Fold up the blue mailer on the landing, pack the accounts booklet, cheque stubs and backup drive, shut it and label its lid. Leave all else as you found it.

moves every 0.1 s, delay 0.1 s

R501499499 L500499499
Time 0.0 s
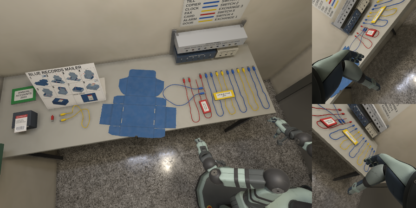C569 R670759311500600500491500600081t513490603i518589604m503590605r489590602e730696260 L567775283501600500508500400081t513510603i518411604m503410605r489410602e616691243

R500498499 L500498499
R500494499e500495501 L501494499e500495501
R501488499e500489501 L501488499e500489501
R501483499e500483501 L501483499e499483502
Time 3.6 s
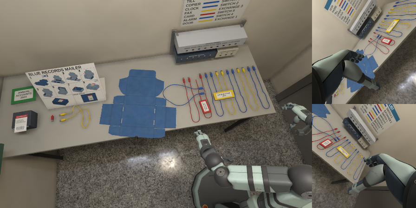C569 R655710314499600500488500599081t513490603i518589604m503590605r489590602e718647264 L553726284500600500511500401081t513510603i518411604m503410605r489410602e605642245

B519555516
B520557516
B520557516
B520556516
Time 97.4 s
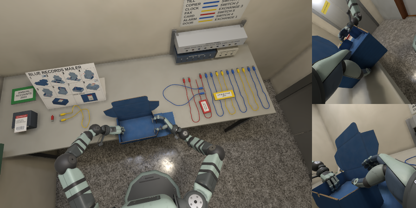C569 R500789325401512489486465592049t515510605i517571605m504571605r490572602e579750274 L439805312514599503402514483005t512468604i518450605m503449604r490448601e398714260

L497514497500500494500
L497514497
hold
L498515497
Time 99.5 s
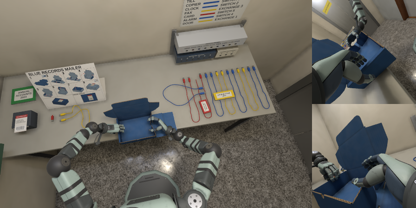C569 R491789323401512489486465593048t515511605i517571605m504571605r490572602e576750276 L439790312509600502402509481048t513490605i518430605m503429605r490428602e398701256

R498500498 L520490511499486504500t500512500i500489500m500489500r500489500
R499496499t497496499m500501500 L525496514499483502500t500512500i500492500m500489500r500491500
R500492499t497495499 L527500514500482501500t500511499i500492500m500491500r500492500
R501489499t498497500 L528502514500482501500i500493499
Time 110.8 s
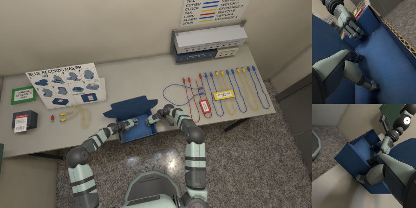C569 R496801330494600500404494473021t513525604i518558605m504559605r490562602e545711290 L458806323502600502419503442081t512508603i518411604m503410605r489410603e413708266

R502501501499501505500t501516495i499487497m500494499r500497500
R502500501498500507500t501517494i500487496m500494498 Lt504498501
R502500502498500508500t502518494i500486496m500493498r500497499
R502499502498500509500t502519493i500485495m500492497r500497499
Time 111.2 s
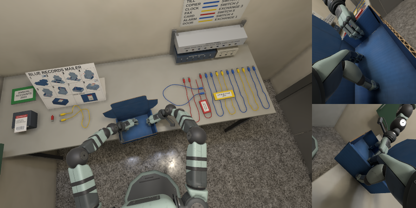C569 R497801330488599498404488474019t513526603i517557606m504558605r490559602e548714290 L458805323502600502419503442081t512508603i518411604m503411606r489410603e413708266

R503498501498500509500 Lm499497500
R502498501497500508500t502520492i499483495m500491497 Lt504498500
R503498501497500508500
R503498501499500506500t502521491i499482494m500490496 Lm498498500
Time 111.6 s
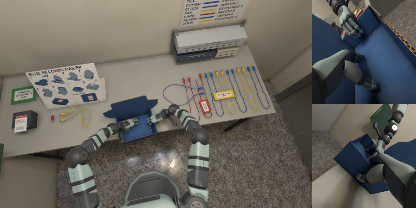C569 R497801330476597495406475475017t513528603i518557606m503558605r490558602e553721290 L458805323502600502419503442081t513508603i518411604m504410606r489410603e413708266

R502498501500500503500t502522491i499481493r500497500
Lt503498501
Rt503523490i498479492m501489495r500496499
Lm500501500
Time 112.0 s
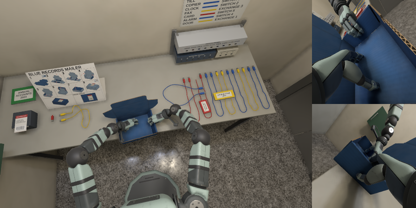C569 R497801330471595494408470475017t513528603i518557606m503558606r490559602e555724290 L458806323502600502419502442081t513508603i518411604m503408605r489410603e413708266

Rt503525488i499478491m501488495r500495499
Lm500502500
Rt503525488m500489496
R500498501501501498500t501512496i500491498m500495499r500499500
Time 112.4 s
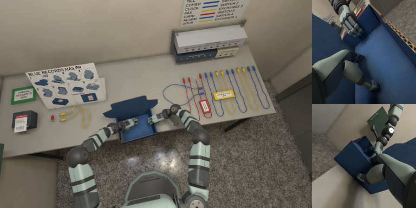C569 R498801330471595494408470475013t513530603i517555605m504556605r489557602e555724290 L458806323502600502419502442081t513509603i518411604m502409604r489410603e413708266

R499499501502501494500t500499500i499502500m500502500r500502500 Lm501502501
R499500501502500491500t500498500 Lt503497500
R499502500503500490500t500498500i499502500m500502500r500502500 Lm501503501
R498503500503500489500t500498500i500501500m500502500r500502500 L497513495m501503502
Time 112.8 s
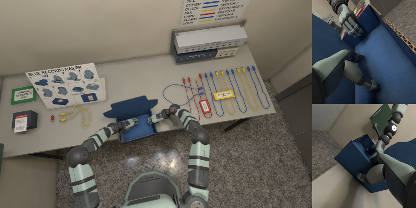C569 R498801331478597496406477474015t513529603i516557605m504557605r489558602e553720290 L458806323501600502419502442081t513509603i518411604m503409604r489410603e413708266

R499503500502500489500t500498500i500502500m500502500r500502500 Lm501504502
R499503500503500490500t500494501i500505500m500505500r500505500
R499503500503500490500t500492501i501505500m500505500r500504500 Lm501505502
R499502500502500493500t500492501i501503500r500502500 Lt502498501
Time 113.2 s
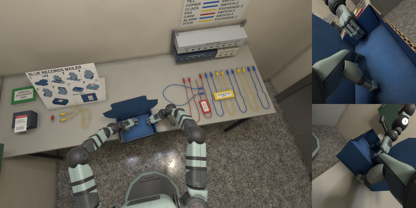C569 R498802331493600500404493474022t513526603i516560605m504561605r489561602e546713290 L458806323502600502419502442081t514509602i518411604m503408605r489410603e413708266

R499500500501500497500t500494501i501500500m499501500r500499500 Lm500506502
Rm499499500r500499500 Lt501498501
Rm500498500 Lt501497501m500506501
hold
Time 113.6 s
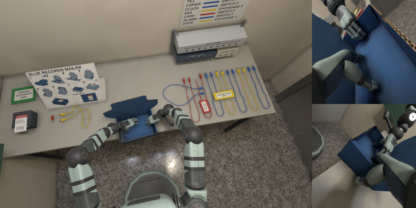C569 R498803331500600502403500474032t513518604i517563605m503564605r489562602e543710290 L458806323502600502419503442081t514510602i518411604m503409605r489410603e413708266

Rt500503500i501497500m500498500r500497500
Rt500505500i501495500m500496500r500496500
Ri500495500m500496500r500495500
Rt500504500i500501500m500501500r500501500 Lt501497501m501506502
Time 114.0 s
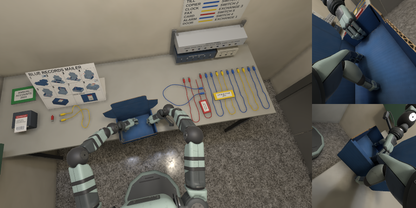C569 R498802331500600502404500474027t513521604i518560606m503561605r489560602e543710290 L458806323502600502419503442081t514510603i518411604m503409605r489410603e413708266

Rt500504500m500501500
Lm501507502
Rt499503500 Lt500497500
Rt499503500 Lt500496500
Rt500503500 Lt500496501m501507501
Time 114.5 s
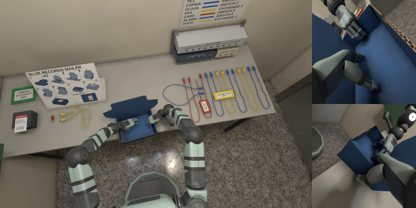C569 R498802331500600502404500474024t513525604i518562605m503562605r489561602e543710290 L458806323502600502419503442081t513510603i518411604m503410605r489410603e413708266

Rt500503500 Lt500497501
Rt500503500
Rt500503500 Lt500496501
Rt500503500
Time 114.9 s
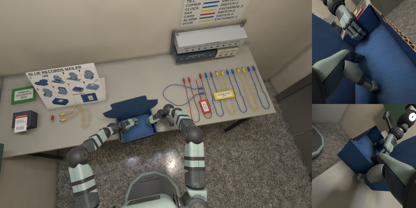C569 R498802331500600502404500474021t513529604i518562605m503562605r489562602e543710290 L458806323502600502419503441081t513510602i518411604m503410605r489410603e413708266

Rt500503500
Rt500503500 Lm502508502
Rt500503500
Rt500506498i500495499m500498500r500499500 Lt499496500
Rt502519491i499487497m500493498r500497500
Rt504531482i499480494m500489497r500495499
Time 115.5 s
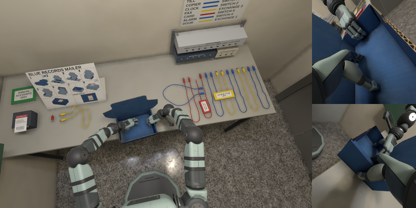C569 R498802331500600502404500474017t513532605i518561605m503562605r489562602e543710290 L458806323502600502419503441081t513510602i518411604m503409605r489410603e413708266

Rt505533479i499479493m500488496r500494499 Lm501509502
hold
Rt505530481i500483494r501496499 Lm501510502
Rr501496500
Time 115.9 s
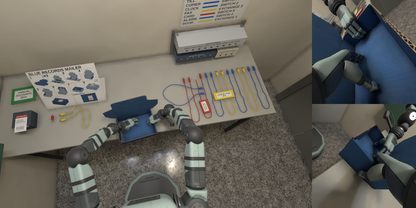C569 R499803331500600502403500474004t513538602i517554604m503555604r489556601e543711290 L458806323502600502419503441081t513510602i518411604m503409605r489410603e413708266

Rm501493498
hold
R497498499r500496499 Lm501510502
R498498499 Lt498496501
R499498500
R500497500 Lm501511502
R501497500
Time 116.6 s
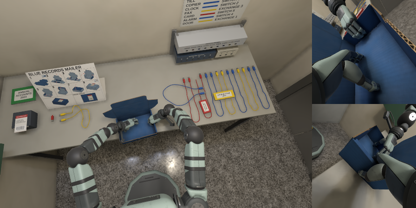C569 R499803331500600502404500474004t513538602i518554604m504555604r490555602e543711290 L458806323502600502419503441081t513510602i518411604m503410605r489410603e413708266

R502497501t505529482i499483494m500492497r500495498
R503497501
R502497501500501499500
Ri499481492m500490496
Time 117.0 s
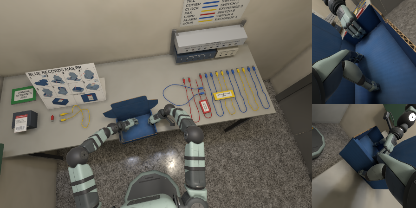C569 R499803331500600502404500473004t513540602i517556605m504556605r490556602e544711290 L458806323502600502419503441081t513510602i518411604m503410605r489410603e413708266

Lm501511502
hold
R502498501500500501500t504524486i501484494m500492497r500495498
R502499501499500505500t503518491i501487496m500494498r500496499
R502501502498501508500t502513493i501490497m500495498
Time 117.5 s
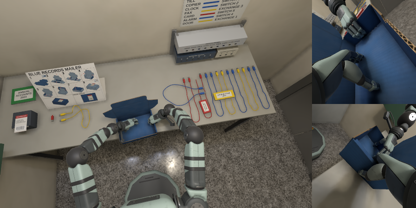C569 R499803331500600501404500473004t513540603i516555605m503556605r489556602e544711290 L458805323502600502419503441081t513509602i518411604m504412605r489410603e413708266

R502503501497501510500t502510495i500492498m500496499r500497499 Lt497497500m501506502
R502504501497500510500t501508497i500494499m500497499
R502505501498500510500t501506498i500495499 Lm500504502
R502506501498501508500t501505498m500498499r501497499 Lm500503501
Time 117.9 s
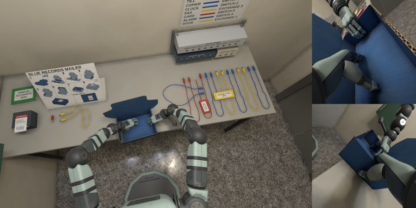C569 R500803331486599498405486473005t513539603i518556605m503556605r489556602e550718291 L458805323503600503419504441081t513509602i518411604m504414606r489410603e412709266

R502506501498501504500t500505498i500496499r501498499
R502505501t500505498m500499500 Lm501502501
L498514496m501502501
Ri500497499r500499500 Lt499498500m501501501
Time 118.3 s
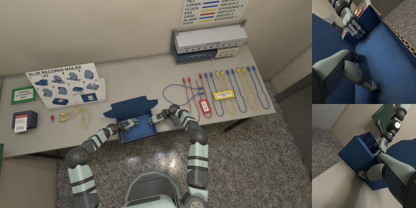C569 R499804331479598496406479474006t513537603i518555605m503556604r490556601e552722290 L458805323503600503419504441081t512508602i518411604m503414606r489410603e413709266

R502505501
R502508501 Lm501500501
R502510501 L498513496m501499501
R502511500499500501500t500505499 Lt499498501
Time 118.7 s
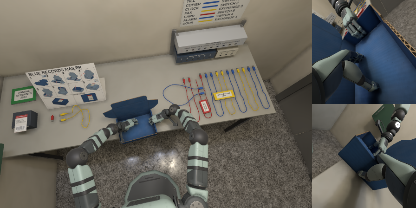C569 R499804331479598497406479474006t513537603i518556604m503556605r490556602e552723290 L458805323502600503419504441081t512508602i518411604m503413606r489410603e413709266

R502511500i499498500 Lm501499501
R503512500 Lm501498501
R503512500
R503512500t501508497i500496500 Lt500498500m501497500
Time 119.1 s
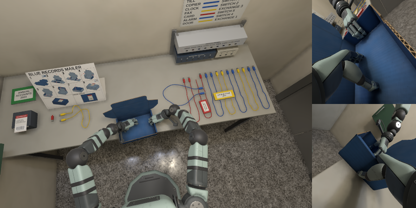C569 R499805331479598497406479473008t513536604i518556605m503555605r490556602e552724290 L458805323502600503419503441081t512508603i518411604m503413606r489410603e413709266

R503512500 Lt500499500
Lm501497500
R504512500 Lm501497500
hold
Lm501496500
Lt501500500
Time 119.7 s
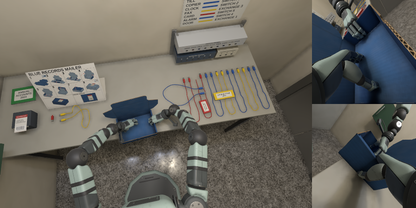C569 R499805332479598498406479473007t513535604i518555605m503555605r490555602e552724290 L458805323502600502419503441081t513507602i518411604m504412606r489410603e413709266

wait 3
Lm500495499
hold
hold
Lt502499501
Lm500499500
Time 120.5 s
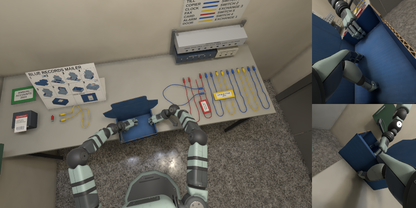C569 R499805332479598498406479473007t513535604i518555605m503555605r490555602e551724290 L458806323501600502419502442081t512507602i518411604m503408605r489410603e413709266

hold
L498513497m500500501
Lt503499500m500501501
hold
Lm500502501
hold
Lm500503501
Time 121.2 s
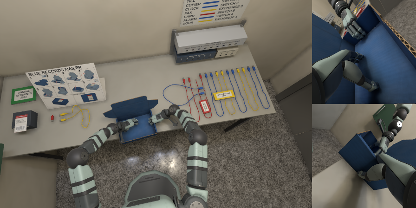C569 R499805332479598498406480473007t513535604i518555605m503555605r490555602e551724290 L458806323502600502419502442081t513508602i518411604m504408605r489410603e413709266

hold
Lm500504501
Lt503499501
Lm499505501
Lm499505501
Lm499505501
L497514496m499505501
Lm499506501
hold
R503510499498500499500t501513494i499494498m500499499 L497511498499497500500t504498500
R502507498499499496500t501517492i499492497m500498499r500499500 L497505502499493499500m500506502
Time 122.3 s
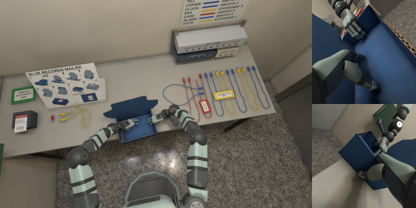C569 R499805332479598498406480473007t513535604i518555605m503555605r490555602e551724290 L458806323501600502419502442081t512509603i518411604m503409605r489410603e413709266

R501503497500498494500 L497499507499490499500m499507502
R500500496501498493500m500497499r500498500 L497494509500489500500
R498498501502500494500i500492498 L496492513500492500500t499502501m498504501
R494498511501502497500 L494493521500499500500t497503501m499499500
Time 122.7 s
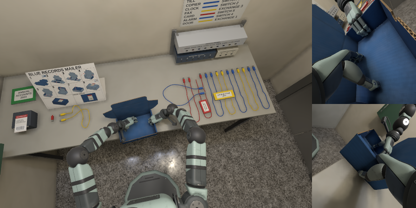C569 R499805332489599498405489471005t513538603i517555604m503555604r490556602e548718291 L457805326502600501426502432081t516507603i518411604m503414606r489410603e413707266

R491499520500504499500 L491497528501503500500t497503500m500496499
R490501523500505500500 L490500530501505500500m501495499
R490501524500505500500 L491501531500505500500r500499499
R491501524500504500500 L491501531500504500500
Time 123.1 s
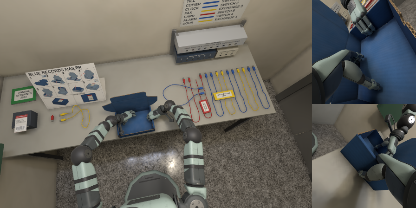C569 R496805340492600500403492476005t513538603i517555605m503555604r490555602e544724291 L454803338502600501425502434081t513510603i518411604m503412606r490410603e416713268

R493500516500504500500t502514494i500491497r500497499 L493499522500503500500
R498500505 L496499508501502500500
hold
hold
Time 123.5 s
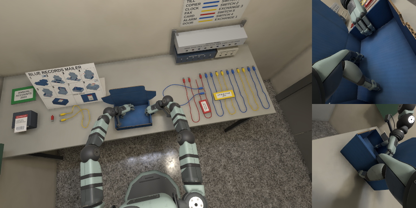C569 R493805348492600499402492481005t514538603i517555605m503555604r490555602e538735290 L451804348502600501421502438081t513510603i518411604m504410605r490410602e421724270

hold
R500500497
hold
L500499497
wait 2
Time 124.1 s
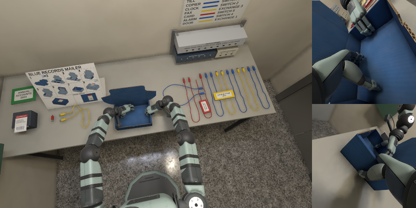C569 R493805348492600500402492481005t514538603i517555604m503555604r490555602e538735290 L451804348502600501421502438081t513510603i518411604m504410605r490409602e421724270

hold
Rt500513494
Rt500510496i500495500m500498500
Rt499494502i500508503m500506502r500502501
Rt499472504i500521503m500518503r500509503
Rt497459501i500529499m500523501r500520503
Rt500462499m500525500r500526501
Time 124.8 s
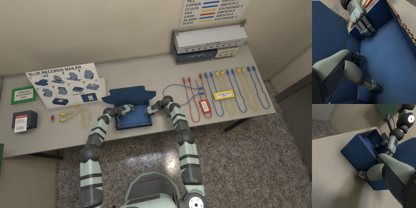C569 R494805348492600500402492481020t513531605i518564608m503562606r490558603e538736290 L451804348502600502421502438081t513510603i518411604m504410605r490409602e420724270

Rt500474497i500515496m500517499
Rt501482496i500507499m500511499r500513498 L500499498
Rt501489497r500510497
Rt501494498i500501500r500507498
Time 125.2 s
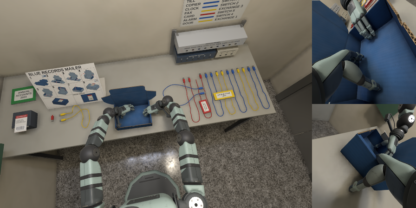C569 R493805348492600500402492481081t512493604i518588604m503587606r489583604e538736290 L451804348502600501421502438081t513510603i518411604m504410605r490409602e420724269

R500490497t500507501i500494501m500498499r500500499 L500495495t500491502i500502501m500503500r500504500
R500471497t500512502i500492501m500494500r500494500 L501486489t500489502i500506501m500506500r500507500
R500457496501502500500t500514502i500489501m500491500r500491500 L502477485i500509501m500509500r500510500
R501456492501506500500t500507501i500491500m500490500r500490500 L502472485t500494500i500510500m500510500r500510500
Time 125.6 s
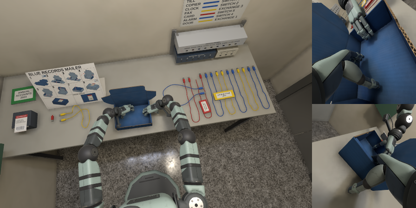C569 R493800348492600500402492481078t513494604i518583606m503586605r490586602e540730291 L451801346502600501422502438078t513504604i518414605m504413605r490413602e419719269

R502465489500511500500t500505500i500497500m500490500r500495500 L501472487t500496500i500506500m500510500r500506500
R502476487499515500500t500504500i500497500m500495500r500495500 L500472490500499500500t500496500i500504500m500505500r500506500
R502486487499517500500t500501500i500500499m501500500r500496500 L497474490499497500500t500498500i500501500m499500500
R502491487500517500500t500513500i500492500m500497500 L492478487500495500500t500486500i500508500m500502500
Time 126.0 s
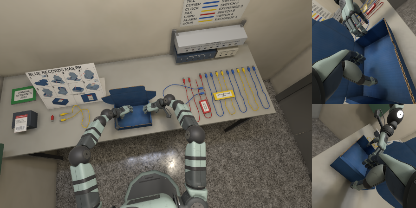C569 R494785345491600501400491497060t513503605i517576606m503575605r490578602e546707289 L452789341502600502422503438061t513497605i518423605m504424605r490423602e415705266

R503492487500516500500t500502500i501500500m500499500r500499500 L489483483501492499500t500499500i500502500m500502500
R503493487500516500500t500507500i500496500m500497500r500499500 L487487481500491499500t500492500i500505500m500504500e483483487
R502494487500517499500t500496500i500502500m500500499 L486490482500491500500t500505500i500498500m500501500
R503494487500517499500m500500499e507483491 L486492483501490500500
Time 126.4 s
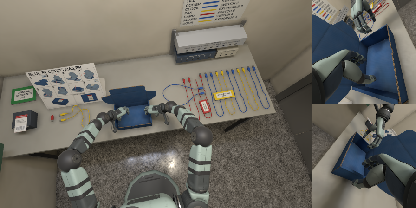C569 R494781340491600503403491522052t513509605i518572606m503574605r490574602e550694285 L447781334502600502429503430051t513491605i518428606m503426605r490426602e409695260

R503494488500516500500m500501500 L486493482501490499500
R503494488500516500500 L486493482500490499500
R502493488500517499500 L486493483500490500500
R502493487500517499500 L486493483501490500500
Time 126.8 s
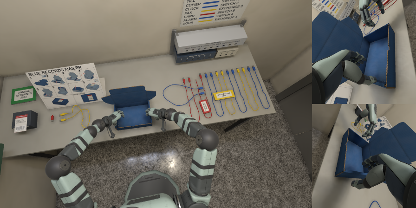C569 R496779335493600505412491547055t513506605i518573606m503574605r490574602e552686280 L441778327503600504441504419055t513494605i518426606m503427605r490426602e403688254

R502494487500517500500 L486493482501490500500
R503494488500516500500 L486492482500490499500
R503494488500516500500 L486492482500491499500
R503494488500517500500 L487493483501491500500
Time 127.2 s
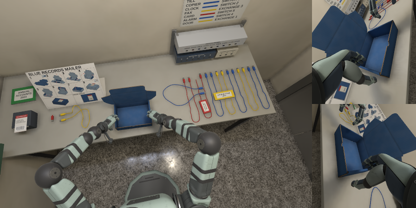C569 R496776330495600506427492568055t513506605i518573606m503574605r490574602e552679276 L435775319503600505454506411055t513495605i518426606m503427605r490426602e398683247

R502495490500514500500 L489494485501492500500
R501497494500507500500 L494496492500495500500
R501499498
L501500500
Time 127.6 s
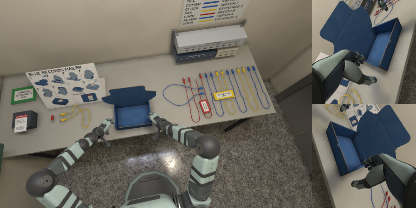C569 R497774326496600507442492581055t513506605i518573606m503574605r490574602e549675273 L430773314503600506464507407055t513495605i518426606m503427605r490426602e395679241

hold
hold
hold
R501499497
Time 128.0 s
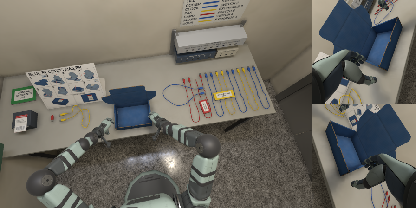C569 R497774326496600507441492581055t513506605i518573606m503574605r490574602e549674273 L430773314502600506465506407055t513495605i518426606m503427605r490426602e395679241

hold
hold
hold
L500500499
L496503497499499500500
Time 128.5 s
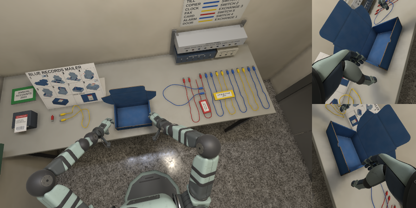C569 R497774326496600507441492581055t513506605i518573606m503574605r490574602e549674273 L430773314502600506465506407055t513495605i518426606m503427605r490426602e395679241

L490506494498497500500e500501501
L485509492497495499500e502500501
L480511490495494499500e503499502
L473514487494492499500e503498502
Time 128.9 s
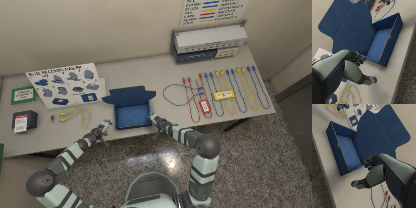C569 R497774325496600507441492581055t513506605i518573606m503574605r490574602e549674273 L426776312503600503469504405055t513495605i518426606m503427605r490426602e395679241

L467515484494490500500e504498502
L462514480493489500500e504497501
L457512477493487500500e505496500
L453510474494485500500e505496500
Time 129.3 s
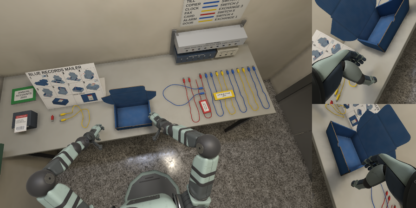C569 R497774326496600507441492581055t513506605i518573606m503574605r490574602e549674273 L412782305504600493483494402055t513495605i518426606m503427605r490426602e397678241

L450506471494484500500e505495499
L448501467494483500500e506494499
R501499499 L447496465495482501500e507494499
L447491464495481501500e507494499
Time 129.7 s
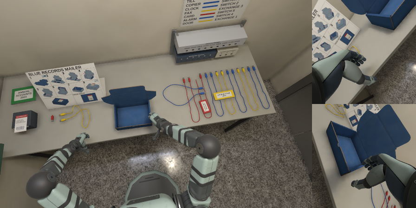C569 R497774325496600507441492581055t513506605i518573606m503574605r490574602e549674273 L389785293507599485507485401055t513495605i518426606m503427605r490426602e399675240

L448486462496481501500e506494498
L451481461498481502500e506493497
L455477461499481503500e507493497
L459474461499482503500e507493497
